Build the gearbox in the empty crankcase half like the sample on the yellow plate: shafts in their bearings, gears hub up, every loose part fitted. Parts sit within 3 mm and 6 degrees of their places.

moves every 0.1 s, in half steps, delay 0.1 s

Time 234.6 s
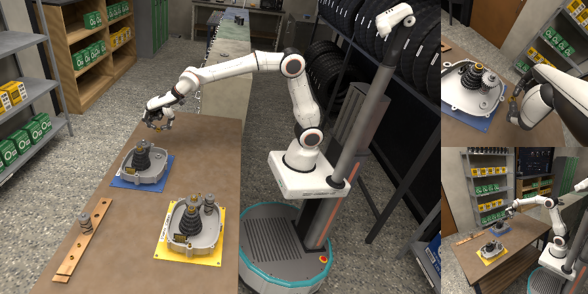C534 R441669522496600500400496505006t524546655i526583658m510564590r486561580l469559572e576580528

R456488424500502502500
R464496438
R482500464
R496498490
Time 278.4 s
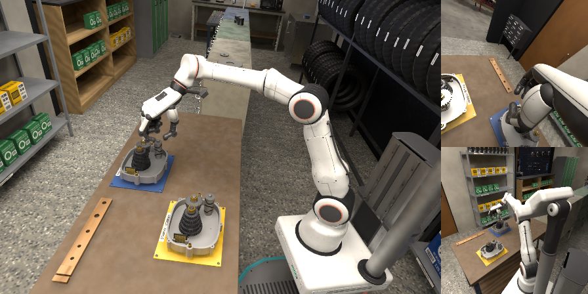C534 R458642463498600492416494446012t524543654i524591656m509561605r486557594l470555584e575580439

hold
hold
hold
hold
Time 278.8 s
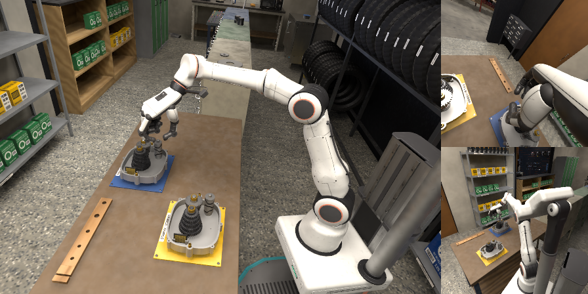C534 R458642463498600492416494446012t524543654i524591656m509561605r486557594l470555584e575580439

hold
hold
hold
hold
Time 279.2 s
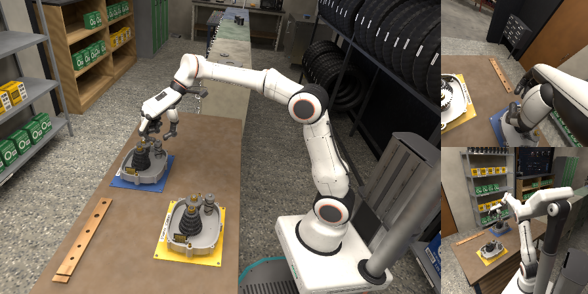C534 R458642463498600492416494446012t524543654i524591656m509561605r486557594l470555584e575580439

done
